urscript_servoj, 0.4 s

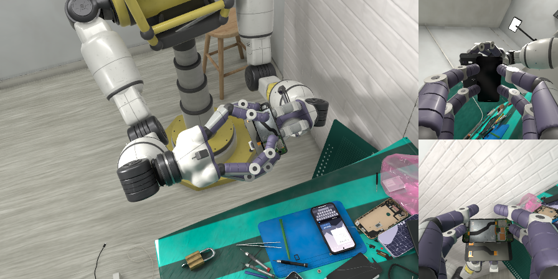R joints 51 -3 13 81 81 -97 76, 850 -92 260, 10 99 1, 80 -8 -59, 34, tips 29 -34 231, 29 26 230, -29 68 235, -29 -71 235. L joints 21 -11 -5 95 102 -56 -34, 774 -53 176, 31 -80 51, -51 -60 -62, 40, tips 29 33 234, 29 -33 234, -29 -33 234, -29 37 234. Torso joints 426. Camera 1423 -423 1011, -63 20 -75, 44 89 -13
servoj([0.8872, -0.0580, 0.2197, 1.4132, 1.4169, -1.6922, 1.3188]) # right
rq_move(212) # right
set_thumb([0.029, -0.034, 0.231]) # right
set_index([0.029, 0.026, 0.230]) # right
set_middle([-0.029, 0.068, 0.235]) # right
set_ring([-0.029, -0.071, 0.235]) # right
servoj([0.3658, -0.1951, -0.0829, 1.6518, 1.7759, -0.9835, -0.6000]) # left
rq_move(204) # left
set_thumb([0.029, 0.033, 0.234]) # left
set_index([0.029, -0.033, 0.234]) # left
set_middle([-0.029, -0.033, 0.234]) # left
set_ring([-0.029, 0.037, 0.234]) # left
set_torso([0.426])

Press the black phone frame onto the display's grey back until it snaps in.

servoj([0.7991, -0.0509, 0.2346, 1.4905, 1.4453, -1.7174, 1.3184]) # right
set_middle([-0.029, 0.043, 0.232]) # right
set_ring([-0.029, -0.046, 0.233]) # right
servoj([0.3653, -0.1958, -0.0826, 1.6523, 1.7763, -0.9829, -0.6010]) # left
rq_move(223) # left
set_thumb([0.029, 0.031, 0.233]) # left
set_index([0.029, -0.028, 0.232]) # left
set_middle([-0.029, -0.028, 0.233]) # left
set_ring([-0.029, 0.030, 0.232]) # left
